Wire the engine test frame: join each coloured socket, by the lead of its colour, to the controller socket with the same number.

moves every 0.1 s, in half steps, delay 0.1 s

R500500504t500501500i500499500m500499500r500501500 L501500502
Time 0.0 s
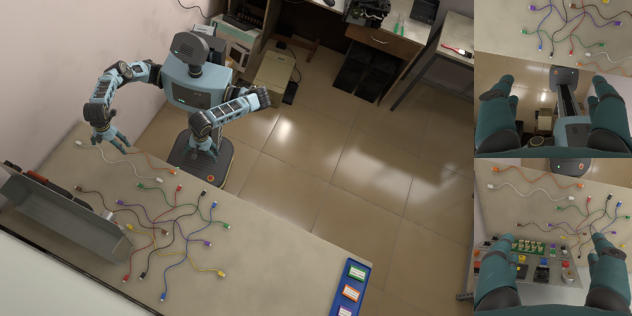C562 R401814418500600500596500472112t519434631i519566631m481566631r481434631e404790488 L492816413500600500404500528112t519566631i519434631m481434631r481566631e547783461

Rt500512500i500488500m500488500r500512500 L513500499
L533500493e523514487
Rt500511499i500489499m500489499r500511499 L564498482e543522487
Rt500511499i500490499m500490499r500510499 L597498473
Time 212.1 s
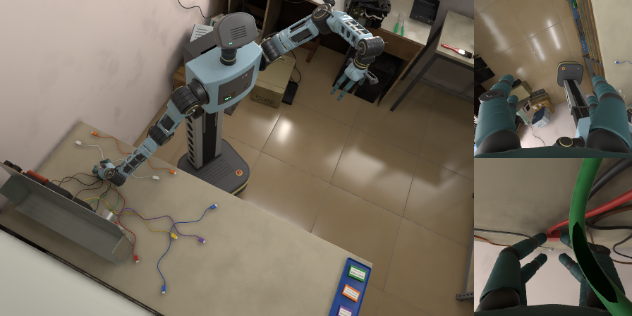C562 R359924443442562553433500426017t519485631i519518631m481516631r481483631e443854457 L638771472500600500423500436112t519566631i519434631m481434631r481566631e614745539

Rt500500499i500501500m500495500r500504500
Rt500499500m500495500r500504500
R498500501r500504500
Rm500495500r500504500
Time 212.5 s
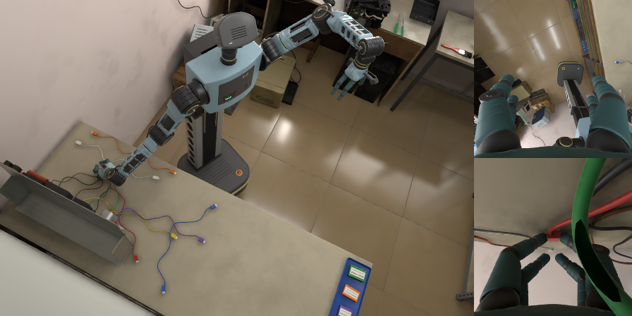C562 R359924444442563552433500426017t519485631i519517631m481511631r481488631e443854457 L638771472500600500423500436112t519566631i519434631m481434631r481566631e614745539

Rm500495500r500504500
Rm500495500r500504500
R499498503r500504500
Rt500502500i500499500m500499500r500501500
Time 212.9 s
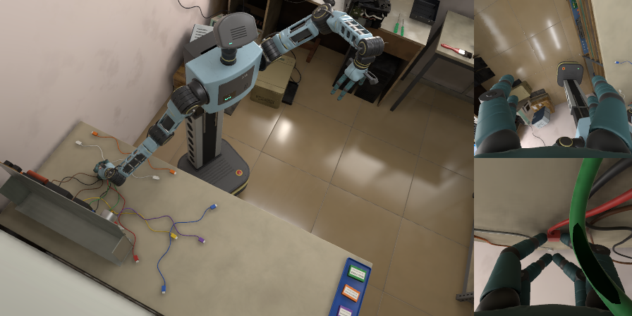C562 R359924443442563552433500426018t519485631i519518631m481506631r481492631e443854457 L638771472500600500423500436112t519566631i519434631m481434631r481566631e614745539

R501496502t500514494i500480492m500481489r500519490
R503490501t500523489i500468483m500469479r500531480
R504480500t500524486i500465478m500466474r500534475
R507464496i500464478m500466474r500534475
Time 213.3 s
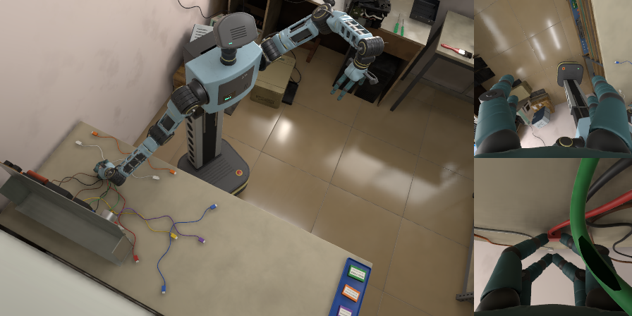C562 R360923443443563553433500426012t519488630i519516630m481504630r481494630e444855458 L638771472500600500423500436112t519566631i519434631m481434631r481566631e614745539

R508452493t500523487i500463477m500466473r500534474
R509450492t500523487i500462476m500465472r500535473
R507458496t500527483i500458469m500461465r500539466
R505474497t500530480i500454463m500458459r500542460
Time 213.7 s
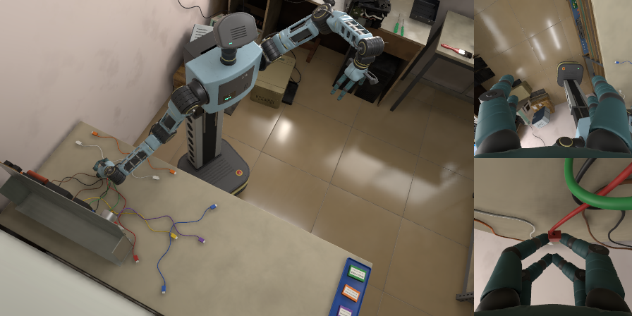C562 R361916442442563552433500426011t519489630i519516630m481503630r481494630e446856461 L638771472500600500423500436112t519566631i519434631m481434631r481566631e614745539

Rt500532478i500453460m500457455r500543456
R500496500i500452459m500457454r500544455
Rt500532477i500452457m500456452r500544453
Rt500533477i500451456m500456451
Rt500533476i500451454m500456450r500545451
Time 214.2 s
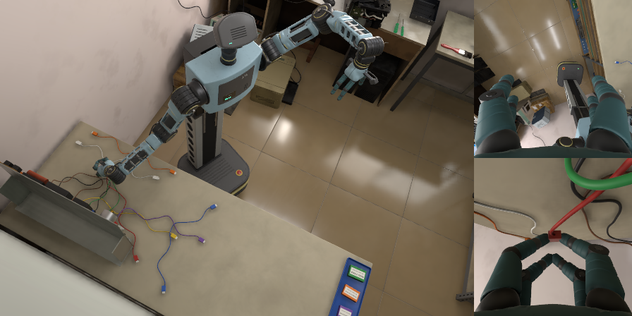C562 R361914442442563552433500426011t519489629i519516630m481503630r481494630e447856462 L638771472500600500423500436112t519566631i519434631m481434631r481566631e614745539

Rt500534475i500450452m500455448r500545449
L499504503
Re504510502 L499508503e500510500
R499498503e505518504 L499516503e500516500
Re505526509 L499520503e499524498
R499498503e503530510 L499526503e500528500
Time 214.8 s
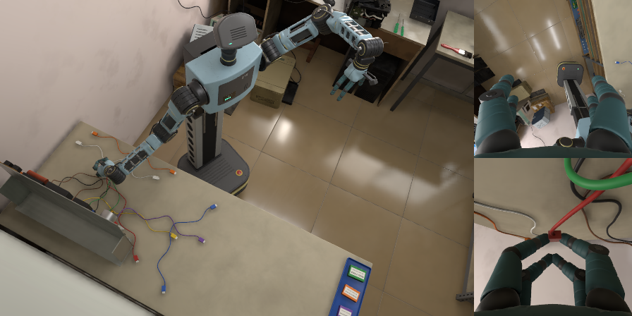C562 R361914442442563552433500426010t519489629i519516630m481503630r481495630e447857462 L638772472500600500423500436112t519566631i519434631m481434631r481566631e615747539

Re503534510 L499530503e500532500
Re503538510 L499536503e500538500
Re501542511 L499540503e500542500
Re501546511 L499546503e500546500
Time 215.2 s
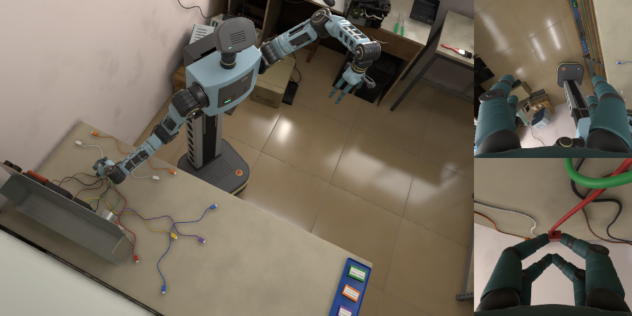C562 R361913442442563552433500426010t519489629i519516630m481503630r481495630e448863464 L638777472500600500423500436112t519566631i519434631m481434631r481566631e615752539

Re500550512 L499548503e500550500
Re499552510 L499552503e500552500
Re498552508 L499552503e500554500
Re497552506 L499554503e501554502
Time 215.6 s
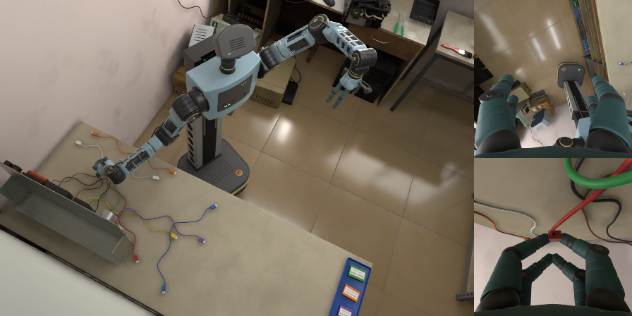C562 R361913442442563552433500426010t519489629i519516630m481503630r481495630e448871466 L638786472500600500423500436112t519566631i519434631m481434631r481566631e615760539

Re497550506 L499556503e501554502
Re494550506 L499556503e501554502
Re493550504 L499556503e501554502
Re493550504 L499554503e501554502
